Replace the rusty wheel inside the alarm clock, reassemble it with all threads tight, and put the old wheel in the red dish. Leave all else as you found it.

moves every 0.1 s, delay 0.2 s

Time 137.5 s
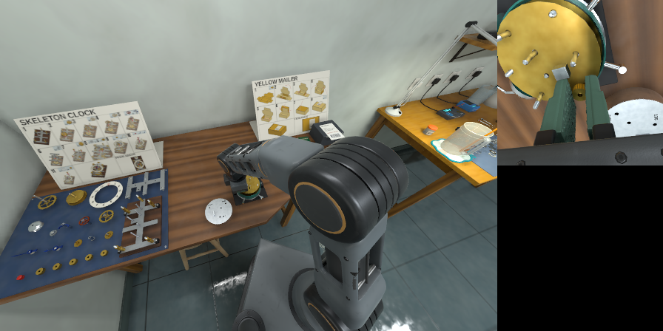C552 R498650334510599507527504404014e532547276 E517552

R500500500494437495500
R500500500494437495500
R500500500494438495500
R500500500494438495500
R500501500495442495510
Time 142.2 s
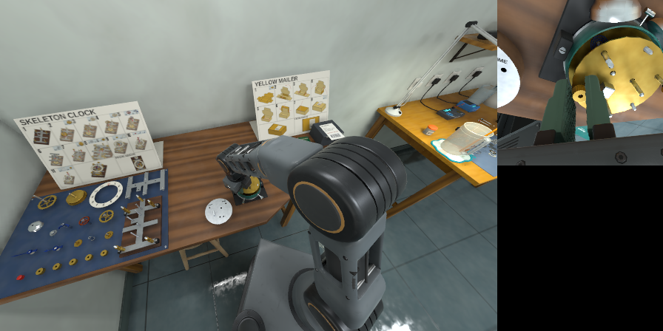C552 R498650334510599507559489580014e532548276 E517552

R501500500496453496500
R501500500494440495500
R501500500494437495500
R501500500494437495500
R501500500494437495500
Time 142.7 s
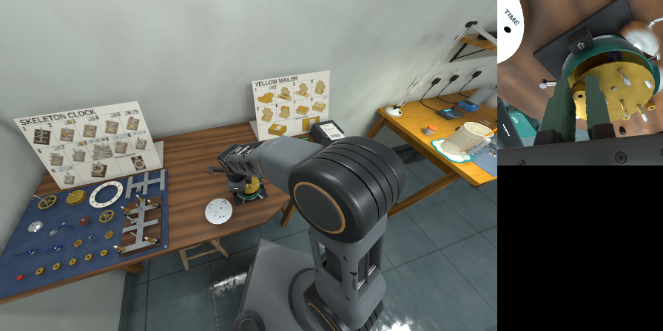C552 R498650334510599507507492599014e532548276 E517552

R501500500494437495500
R501500501494438495500
R500500501494438495500
R500500501494438494500
R500500501495437494500
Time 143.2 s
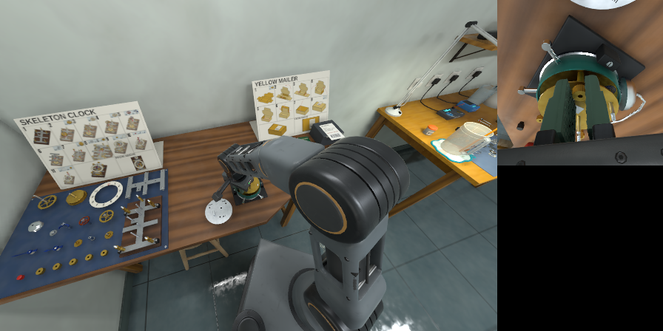C552 R498650334509599507409505540014e532547276 E517552

R500500501495437494500
R500501501495438495500
R500501501495438495500
R500501501495438495500
R500501501494437495500
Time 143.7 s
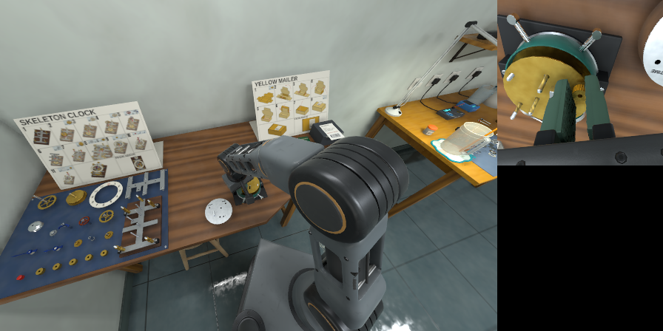C552 R498650334509599507418512443014e532547276 E517552

R500501501494437495500
R500501500495438495500
R500501500495438495500
R500501500494438495500
R500501500494438495500
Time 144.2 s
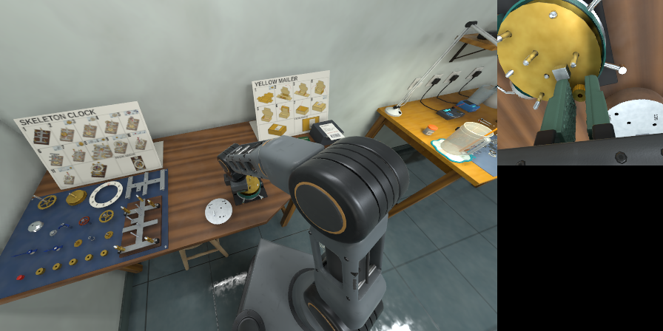C552 R498649334509599507516506402013e532547276 E517552

R500501500494438495500
R500501500494437495500
R500501500494437494500
R500501500494438495500
R500501500495442495510
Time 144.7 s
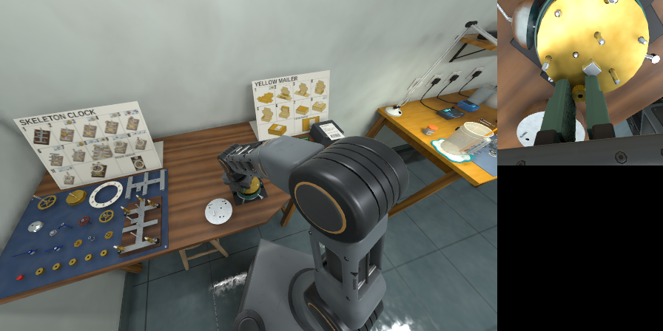C552 R498650334509599507598492483013e532547276 E517552

R500501500497463496507
R500501500499485498500
hold
hold
hold
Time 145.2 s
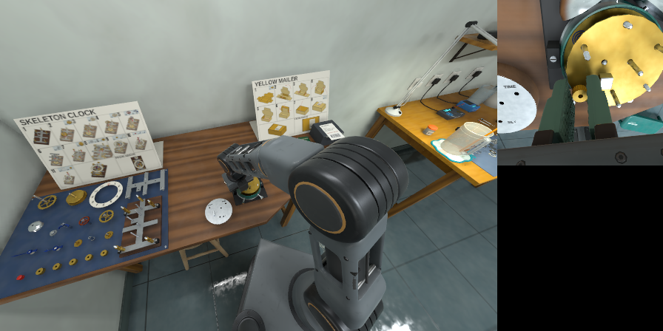C552 R498650334509599507587488548020e532547276 E517552

R500499500500504500500
R500499500502525502500
R500500500504548503500
R501500500506560504500
R500500500506562505500
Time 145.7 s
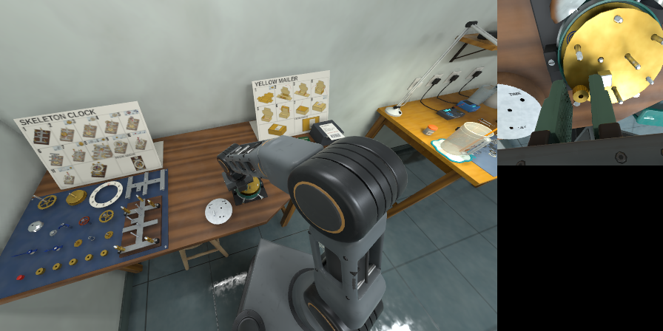C552 R498650334509599507593489536020e532548276 E517552

R500500499506562505500
R500500500506562505500
R500500500506562505500
R500500500505562505500
R500500500505562505500
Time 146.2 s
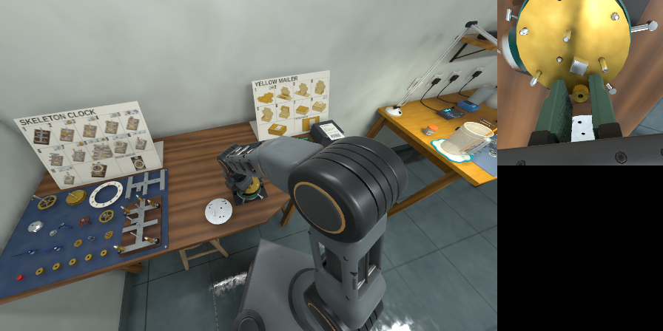C552 R498650334510599508566499425020e532548276 E517552

R500500500506563504500
R500500500506563504500
R500500500506562505500
R501500500506562505500
R501500500506562505500
